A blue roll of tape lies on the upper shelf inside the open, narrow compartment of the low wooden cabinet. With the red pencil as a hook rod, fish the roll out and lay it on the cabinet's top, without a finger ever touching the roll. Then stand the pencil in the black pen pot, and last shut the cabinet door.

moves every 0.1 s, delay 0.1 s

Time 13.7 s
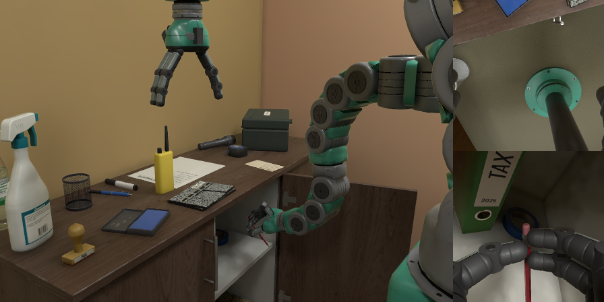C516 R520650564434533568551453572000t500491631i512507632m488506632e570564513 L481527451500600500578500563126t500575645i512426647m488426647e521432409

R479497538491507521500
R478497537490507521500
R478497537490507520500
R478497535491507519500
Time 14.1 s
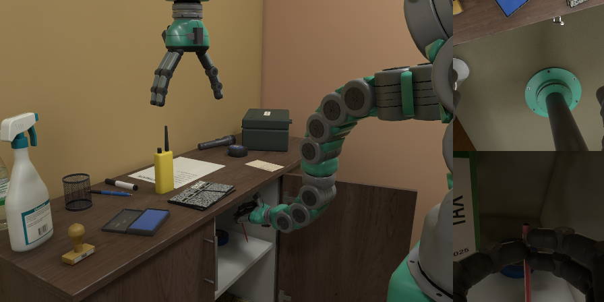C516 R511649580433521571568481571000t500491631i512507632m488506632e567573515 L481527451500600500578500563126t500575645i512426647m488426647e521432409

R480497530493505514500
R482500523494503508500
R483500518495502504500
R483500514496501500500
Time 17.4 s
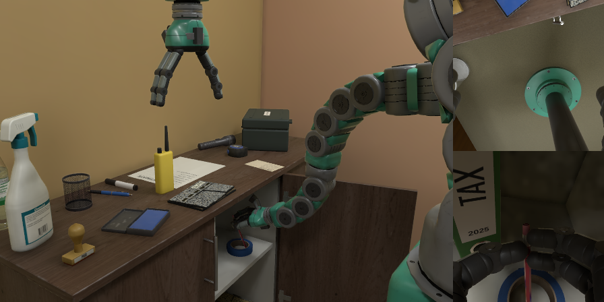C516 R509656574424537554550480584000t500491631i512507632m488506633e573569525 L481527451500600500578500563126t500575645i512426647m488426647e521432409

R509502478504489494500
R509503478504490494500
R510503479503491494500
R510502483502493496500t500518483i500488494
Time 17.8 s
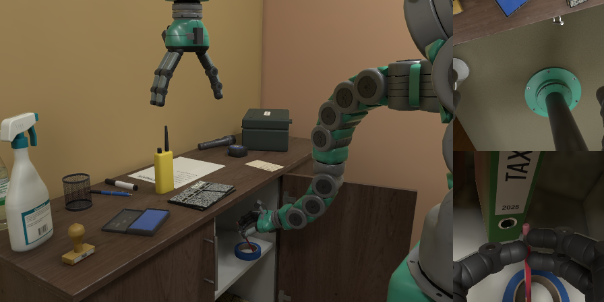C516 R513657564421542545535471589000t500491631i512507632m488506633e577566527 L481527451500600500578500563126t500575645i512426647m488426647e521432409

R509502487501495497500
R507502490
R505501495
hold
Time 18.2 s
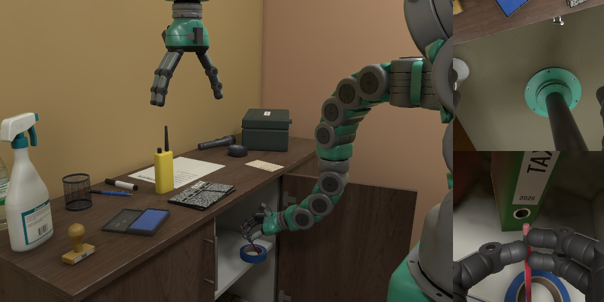C516 R516658559420544541528468591000t500491631i512507633m488506633e580564527 L481527451500600500578500563126t500575645i512426647m488426647e521432409

hold
hold
R498497500
R496493500
R493487500
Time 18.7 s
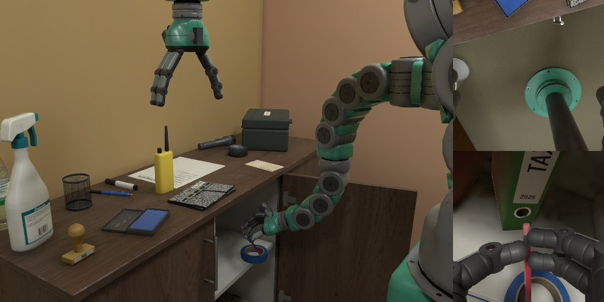C516 R516657559420544540528469591000t500491631i512507633m488506633e580564527 L481527451500600500578500563126t500575645i512426647m488426647e521432409

R493484500503498499500
R501486496510494496500
R512493491516489493500
R522504486521484489500
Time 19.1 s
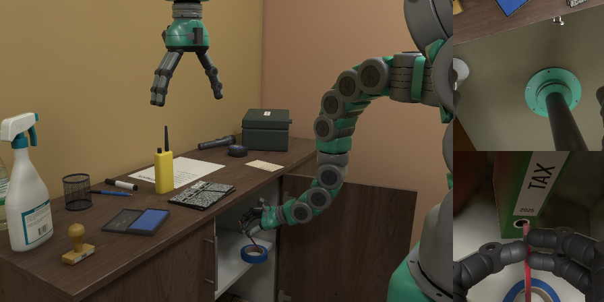C516 R515652558420544540524462589000t500491631i512507633m488506633e579558527 L481527451500600500578500563126t500575645i512426647m488426647e521432409

R528515482524480486500
R528524481525477484500
R527530482524476482500
R525535482522476482500
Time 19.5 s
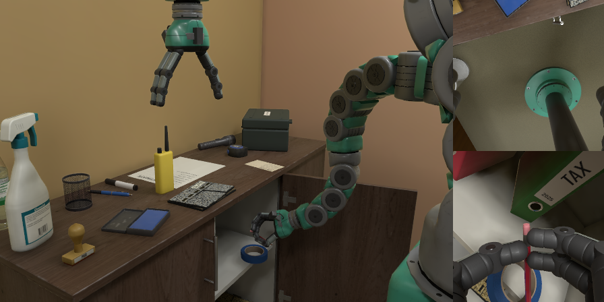C516 R526657550419548533490433573000t500491631i512507633m488506633e588561530 L481527451500600500578500563126t500575645i512426647m488426647e521432409

R523538482520475481500
R523539482519474481500
R523540481518473481500
R521540481517472482500
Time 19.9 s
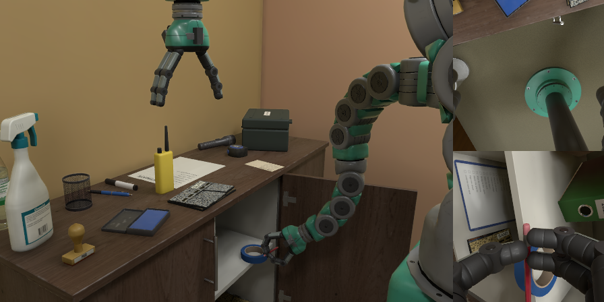C516 R536674542424562521448424539000t500491631i512507633m488506633e593567532 L481527451500600500578500563126t500575645i512426647m488426647e521432409

R520539482517471482500t500518482i500489495m500489494
R519536484516470483500
R518533482514469484500
R518527482513468486500
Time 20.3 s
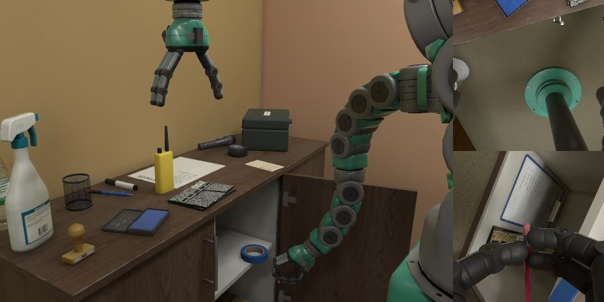C516 R545691533437577508423437492000t500491631i512507633m488506633e593574532 L481527451500600500578500563126t500575645i512426647m488426647e521432409

R516520485513469488500
R511510491511473491500
R506502497508479493500
R497497507505488496500
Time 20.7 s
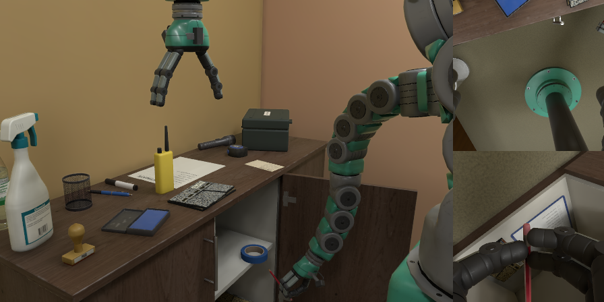C516 R551700527449586498426454451000t500491631i512507633m488506633e591577532 L481527451500600500578500563126t500575645i512426647m488426647e521432409

R491495514
R488495517500499499500
R487495517
R490496513
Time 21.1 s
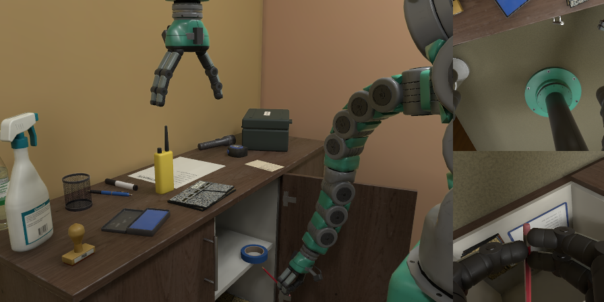C516 R549699531454589495432462438000t500491631i512507633m488506633e589574533 L481527451500600500578500563126t500575645i512426647m488426647e521432409

R495498508
hold
R499500502
hold
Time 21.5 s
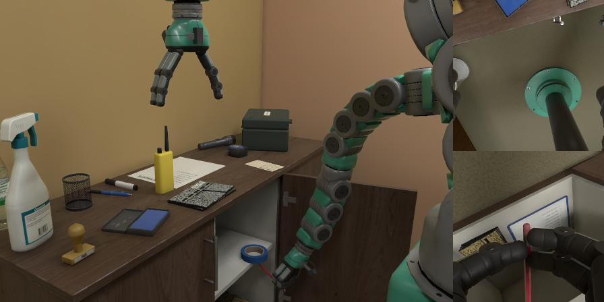C516 R546698535454589495432461438000t500491631i512507633m488506633e589574535 L481527451500600500578500563126t500575645i512426647m488426647e521432409

hold
R500497500
R500494501
R500490501
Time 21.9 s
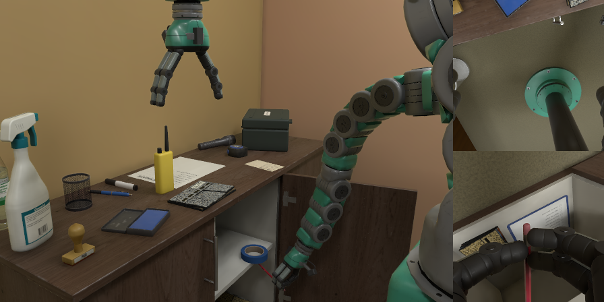C516 R546697536454589495432461438000t500491631i512507633m488506633e589573535 L481527451500600500578500563126t500575645i512426647m488426647e521432409

R501487501
R500484502
R498482504
R496481507
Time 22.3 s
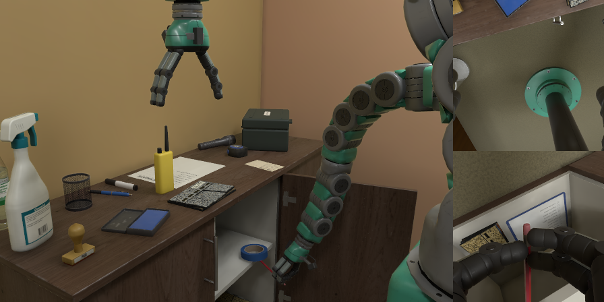C516 R546692536454589495432462438000t500491631i512507633m488506633e588567535 L481527451500600500578500563126t500575645i512426647m488426647e521432409

R494481509
R492482511
R491484513
R490486514t500519481m500489495
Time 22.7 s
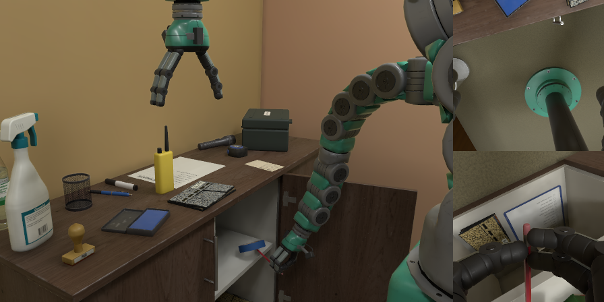C516 R544684540454589495432462438000t500491631i512507633m488506633e586560536 L481527451500600500578500563126t500575645i512426647m488426647e521432409

R489488515
R490490515
R491492513
R493495509
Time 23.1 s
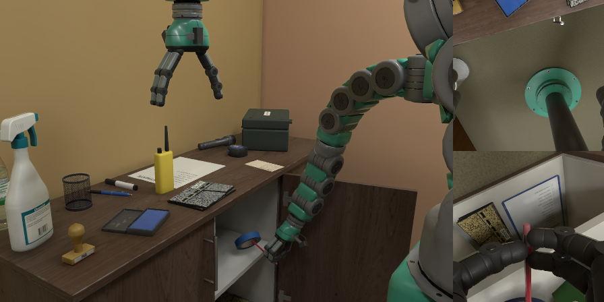C516 R540679546454589495432462438000t500491631i512507633m488506633e585556538 L481527451500600500578500563126t500575645i512426647m488426647e521432409

R495497506
R497498504
hold
hold
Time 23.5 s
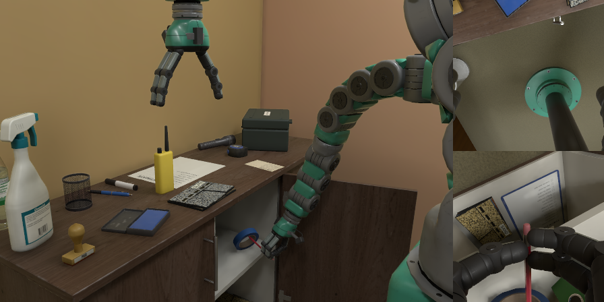C516 R538677549454589495432461438000t500491631i512507633m488506633e584555539 L481527451500600500578500563126t500575645i512426647m488426647e521432409

hold
R498500503
R497499505
R494498508
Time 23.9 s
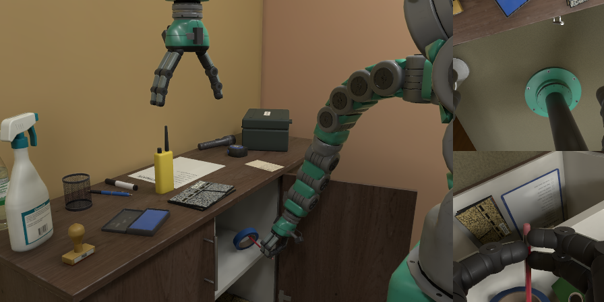C516 R537677550454589495432461438000t500491631i512507633m488506633e584555539 L481527451500600500578500563126t500575645i512426647m488426647e521432409

R492498510
R493499509
R496500506
R498500503
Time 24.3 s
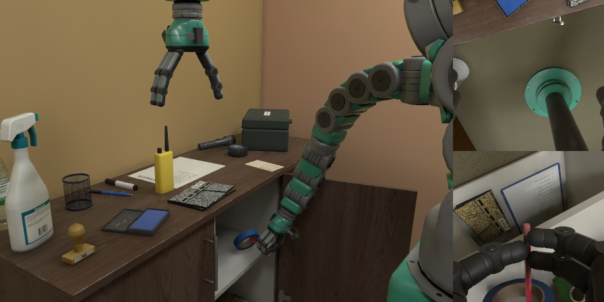C516 R535676554454589495432461438000t500491631i512507633m488506633e583555540 L481527451500600500578500563126t500575645i512426647m488426647e521432409

R499500501
hold
hold
hold
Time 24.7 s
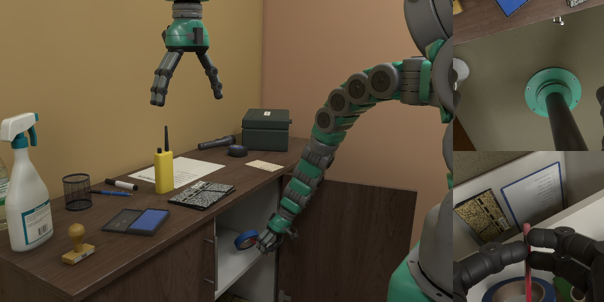C516 R534676554454589495432461438000t500491631i512507633m488506633e583556540 L481527451500600500578500563126t500575645i512426647m488426647e521432409

hold
hold
R499498501
R498496502
R498492503i500490496
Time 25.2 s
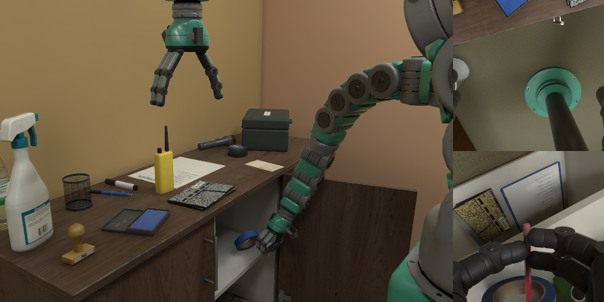C516 R534676555454589495432461438000t500491631i512507633m488506633e583555540 L481527451500600500578500563126t500575645i512426647m488426647e521432409

R498490503
R499488501
R502488498
R506488494
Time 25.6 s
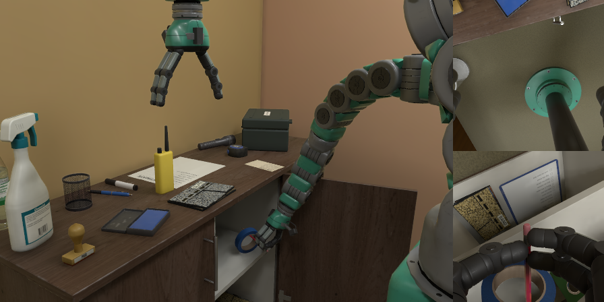C516 R533673555454589495432461438000t500491631i512507633m488506633e582552540 L481527451500600500578500563126t500575645i512426647m488426647e521432409

R510488489
R514484486498500500500
R517480486497500500500
R521474485496500499500
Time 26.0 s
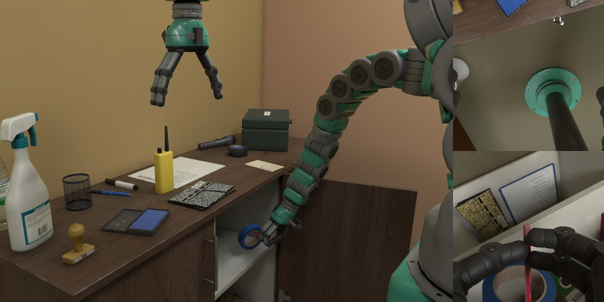C516 R537666551454589495432461438000t500491631i512507633m488506633e584545540 L481527451500600500578500563126t500575645i512426647m488426647e521432409

R523469485495501499500
R526467483494501499500
R525464485494500500500
R526462483494500500500
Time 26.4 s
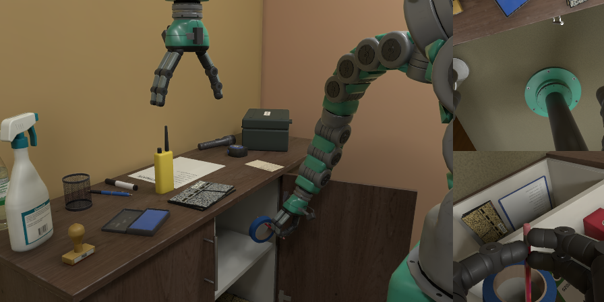C516 R547653545454588490431458442000t500491631i512507633m488506633e589531539 L481527451500600500578500563126t500575645i512426647m488426647e521432409

R524458485494500500500
R524457483493500500500
R522456486494501500500
R521455486495501501500
